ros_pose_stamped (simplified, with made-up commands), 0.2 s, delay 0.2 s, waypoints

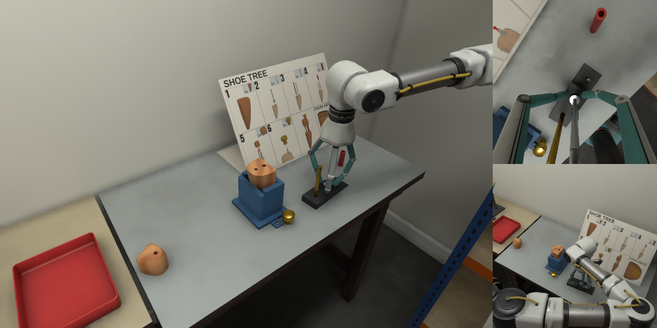R 460 -288 34, 0 0 -100, -100 -9 0, 32, tips 0 -22 199, 19 11 199, -20 11 199. Base. Camera 112 298 577, 61 -52 -59, -65 -76 -1
pose: {position: {x: 0.4604, y: -0.2881, z: 0.0340}, orientation: {x: -0.737, y: 0.676, z: -0.002, w: 0.001}}
gripper: {position: 0.0320}
thumb: {thumb_x: 0.0000, thumb_y: -0.0222, thumb_z: 0.1993}
index: {index_x: 0.0191, index_y: 0.0115, index_z: 0.1993}
middle: {middle_x: -0.0197, middle_y: 0.0113, middle_z: 0.1993}
base: {forward: 0.0000, left: 0.0000, turn_left: 0.000}

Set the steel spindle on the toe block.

pose: {position: {x: 0.4601, y: -0.2882, z: 0.0336}, orientation: {x: -0.737, y: 0.676, z: 0.001, w: 0.002}}
gripper: {position: 0.0196}
thumb: {thumb_x: 0.0000, thumb_y: -0.0172, thumb_z: 0.1993}
index: {index_x: 0.0151, index_y: 0.0085, index_z: 0.1993}
middle: {middle_x: -0.0115, middle_y: 0.0062, middle_z: 0.1993}
base: {forward: 0.0000, left: -0.0003, turn_left: 0.000}
